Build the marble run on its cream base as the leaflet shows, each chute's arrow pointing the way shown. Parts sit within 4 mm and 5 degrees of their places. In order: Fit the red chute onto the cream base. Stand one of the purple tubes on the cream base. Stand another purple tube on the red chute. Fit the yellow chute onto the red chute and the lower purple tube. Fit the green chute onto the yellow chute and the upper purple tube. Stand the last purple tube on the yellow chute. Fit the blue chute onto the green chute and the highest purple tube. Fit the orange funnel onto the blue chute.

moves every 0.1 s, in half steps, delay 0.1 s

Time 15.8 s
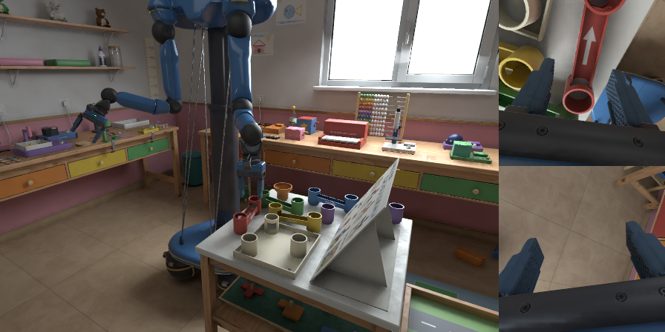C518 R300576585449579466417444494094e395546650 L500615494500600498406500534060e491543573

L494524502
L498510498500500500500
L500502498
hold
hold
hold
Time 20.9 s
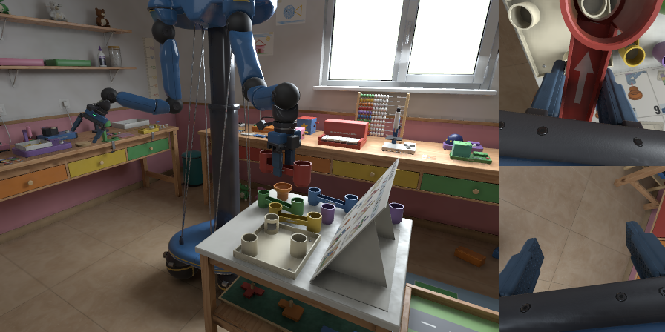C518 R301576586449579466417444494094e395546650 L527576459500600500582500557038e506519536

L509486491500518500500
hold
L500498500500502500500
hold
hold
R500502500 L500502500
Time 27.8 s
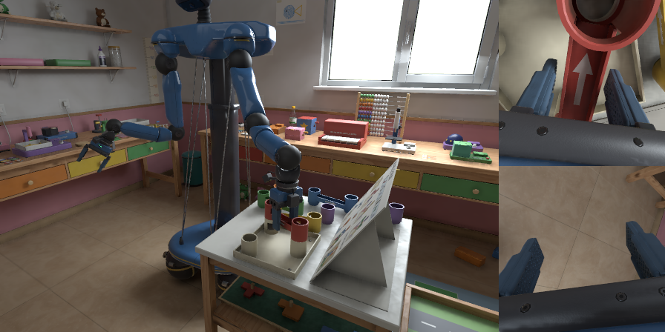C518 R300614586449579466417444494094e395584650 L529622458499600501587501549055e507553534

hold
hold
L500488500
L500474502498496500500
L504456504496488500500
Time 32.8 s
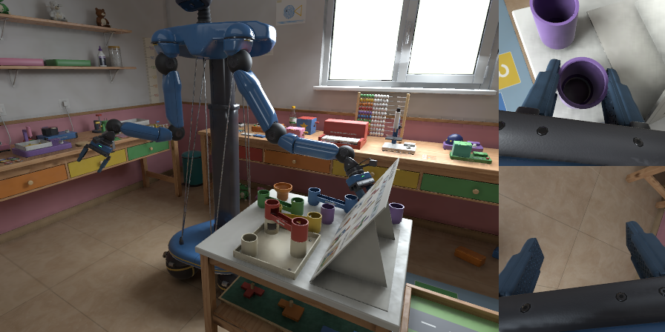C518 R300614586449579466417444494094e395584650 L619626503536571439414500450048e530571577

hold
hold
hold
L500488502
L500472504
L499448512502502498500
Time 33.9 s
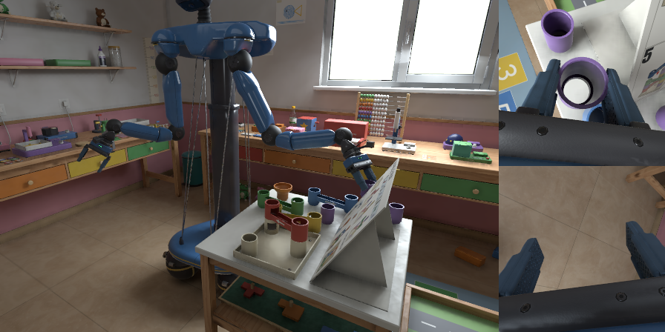C518 R301614586449579466417444494094e395584650 L613605508534573441411504454048e522575581

L392462466504516500500
L386472449502518500500
L387480437500520500500
L391486431498520500500
L393490425496518502500
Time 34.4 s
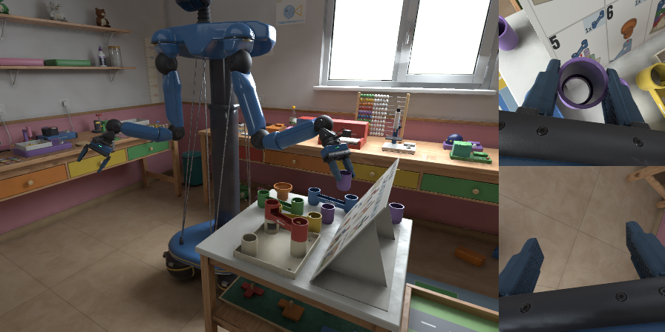C518 R300614586449579466417444494094e395584650 L583596495525574438405506469048e510579580

L396492424496518502500
L396494422496518502500
L396494422496518500500
L398496424496518500500
L398498424496518502500
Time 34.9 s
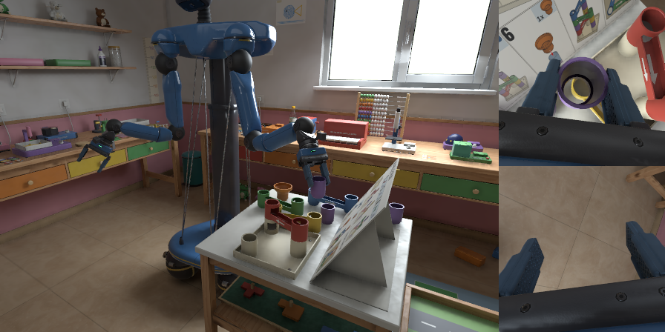C518 R300614586449579466417444494094e395584650 L554594473514572432401505485048e504579575

L395500426496518502500
L393504429498518502500
L393508429498518504500
L393512431498518504500
L395516436500518504500
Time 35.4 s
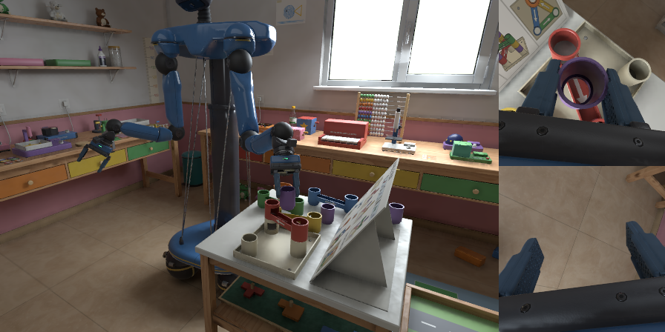C518 R300614586449579466417444494094e395584650 L524596453500571429400502502048e499577566

L400520442500518502500
L415522453500514502500
L436526467500510502500
L461524481500508502500
L481518490
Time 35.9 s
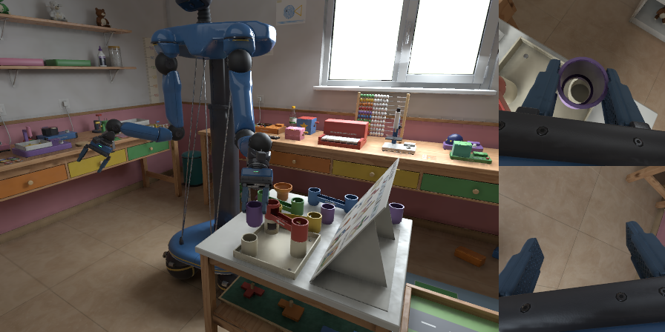C518 R300614586449579466417444494094e395584650 L501602440489571430401501515048e495574558

hold
L500502500
hold
hold
L500506500
L500516500502500500500
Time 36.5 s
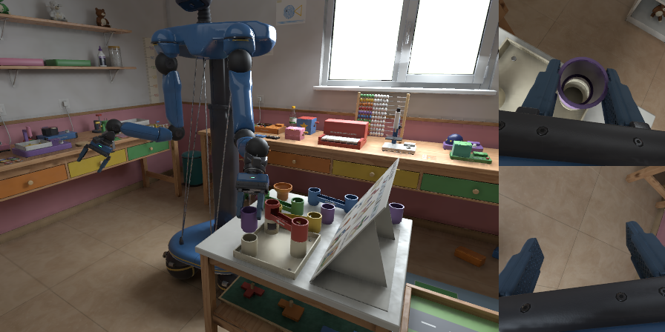C518 R300614586449579466417444494094e395584650 L500604439488571430401500516048e494574558

L500526500
L500530500
L500524502
L500514502
L500510500
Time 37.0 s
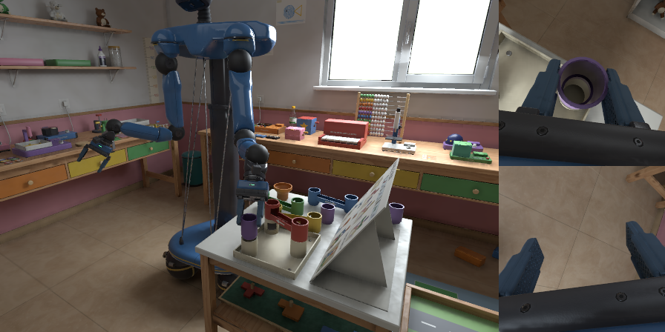C518 R300614586449579466417444494094e395584650 L500611439488571431401500516048e494574558

L500510500
L500512500
L500514498
L500512498
L500512498
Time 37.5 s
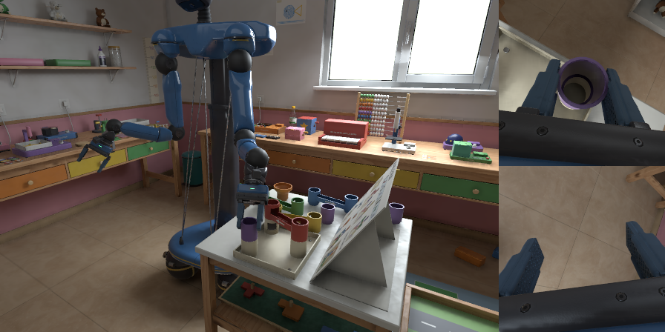C518 R300614586449579466417444494094e395584650 L500613439488571431401500517048e494574558

L500512498500500500500
hold
hold
L498508498
L498506498502500500519
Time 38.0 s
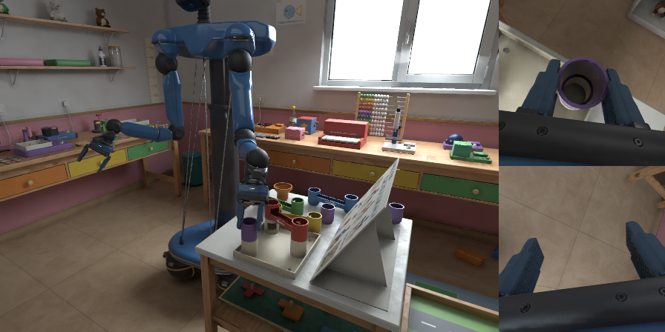C518 R300614586449579466417444494094e395584650 L500613439488571430401500517048e494574559

L498504498
hold
hold
L500502498
hold
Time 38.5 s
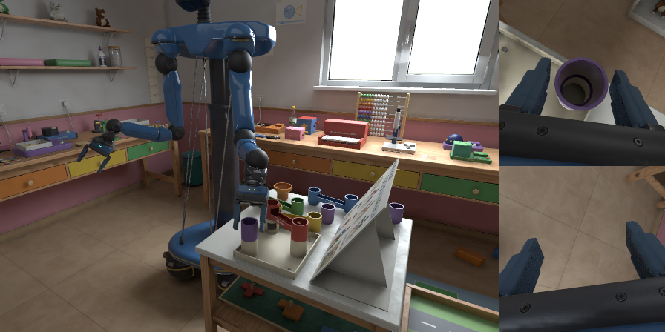C518 R300614586449579466417444494094e395584650 L499614438488571431401500517067e494574558

hold
hold
hold
L502488504
L503474512
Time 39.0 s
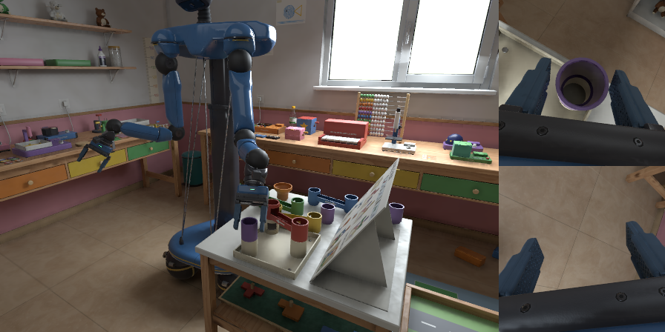C518 R300614586449579466417444494094e395584650 L500613439488571431401500517067e494574559

L508454527500498502500
L515440543
L532442559500496502500
L553450566500494504500
L577474570502492502500
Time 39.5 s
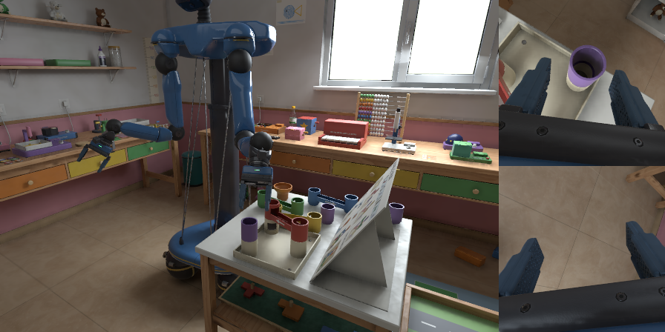C518 R300614586449579466417444494094e395584650 L507599452489571430401498513067e496578568

L595496574502488500500
L605506572500488498500
L609510573500488498500
L609514573502488498500
L609516571500488498500
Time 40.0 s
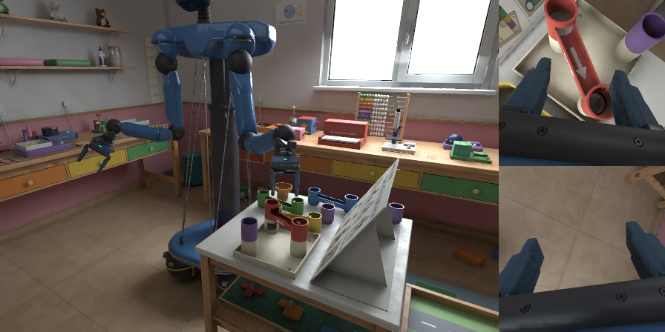C518 R300614586449579466417444494094e395584650 L535600472497571430400498502067e499581580

L609518567500488498500
L609522567500488498500
L605528562500488498500
L598534556500490498500
L575542538500492498500
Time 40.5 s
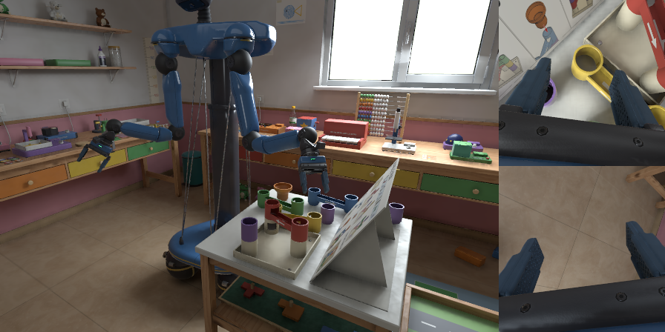C518 R300614586449579466417444494094e395584650 L562606489505571430400500493067e502582585

L551548520500494500500
L528542504500496500500
L510528497
L502514496
hold
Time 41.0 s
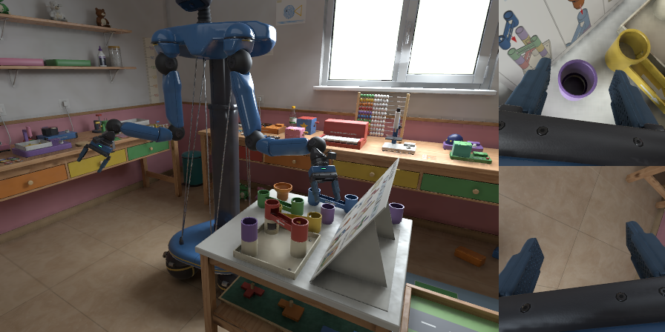C518 R300614586449579466417444494094e395584650 L572616492508571430401500489067e506581585

hold
L499490508
L501488514
L503500508
L504516496
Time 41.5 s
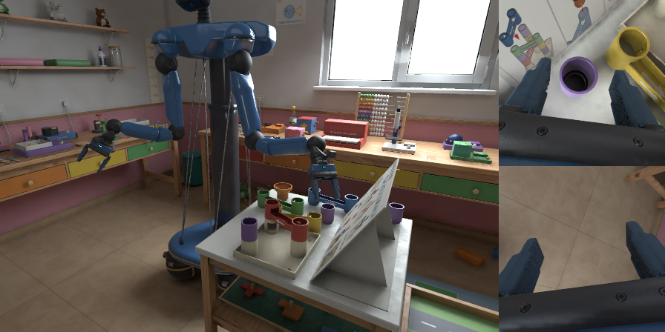C518 R300614586449579466417444494094e395584650 L572615494508571430401500489067e506581585

L503538482
L502552476500500500460
L501544482500500500460
L501526490500500500460
L500510496
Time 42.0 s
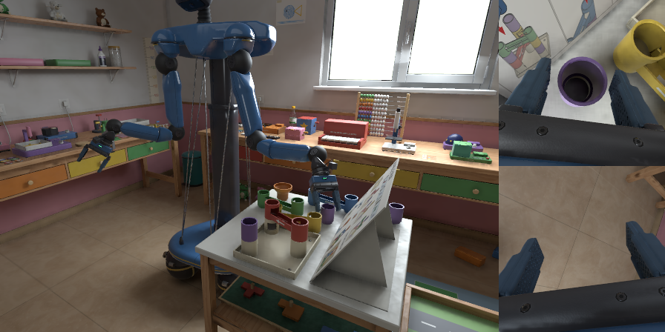C518 R301614586449579466417444494094e395584650 L573625490508571430401500489067e507580583

L500502500
L500500500500500500460
L500500500500500500490
L500500500500500500490
L500500502500500500490
hold
L500500500
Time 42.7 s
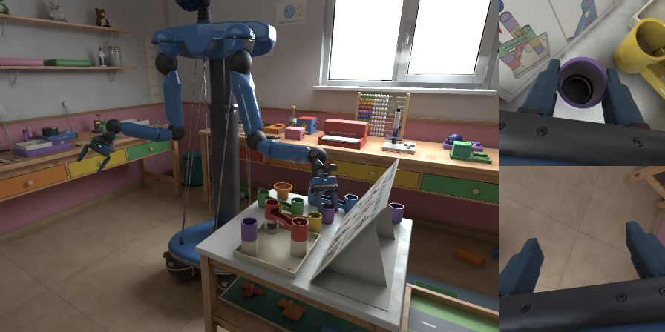C518 R300614586449579466417444494094e395584650 L573626490508571430401500489048e508580583

hold
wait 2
L500488500
L496476500
L484456497
L470438494500502500500
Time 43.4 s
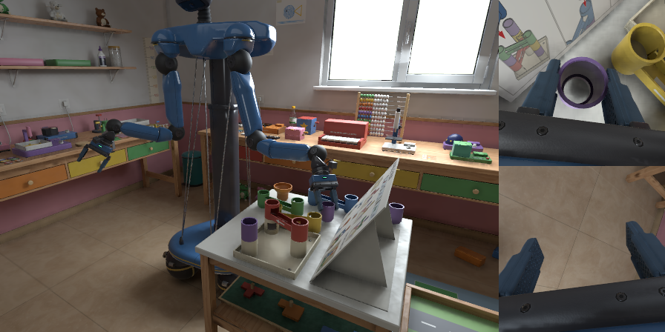C518 R301614586449579466417444494094e395584650 L571621489508571430401500489048e507581583

L449424488500504498500
L429418482500506498500
L418422477500506500500
L408430471500508502500
L402438464498508502500
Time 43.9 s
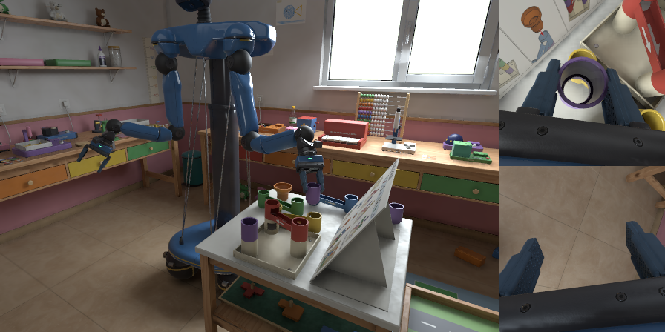C518 R300614586449579466417444494094e395584650 L554602485506571430400501493048e502582584

L403444462498508500500
L401452462500508500500
L405462462500508502500
L418478468500508502500
L434494475500506502500
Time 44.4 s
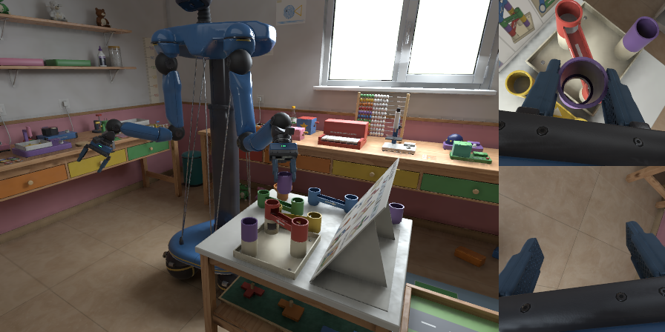C518 R300614586449579466417444494094e395584650 L527589474500571429400501500048e497582582

L459504485500504502500
L479510492
L492508497500502500500
hold
hold
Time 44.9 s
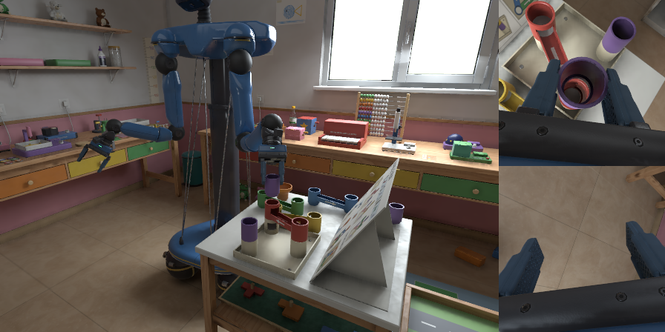C518 R300614586449579466417444494094e395584650 L519590471498571430400500503048e495582581

hold
L500508500
L500516500
L500524502
L500528502
L500524500
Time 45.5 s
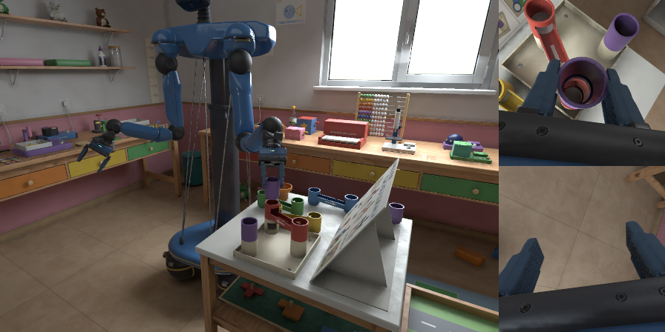C518 R300614586449579466417444494094e395584650 L519594471498571430400500503048e494582583

L500516500
L500512500
L500510500
L500512500
L500516500
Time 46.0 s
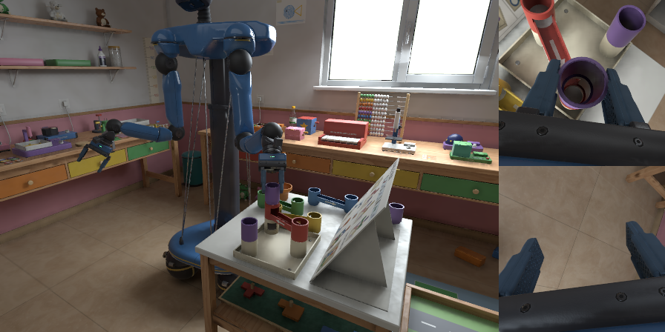C518 R300614586449579466417444494094e395584650 L519598471498571429400500503048e494582584

L500518500500500500500
L500520498
L500518498
hold
hold
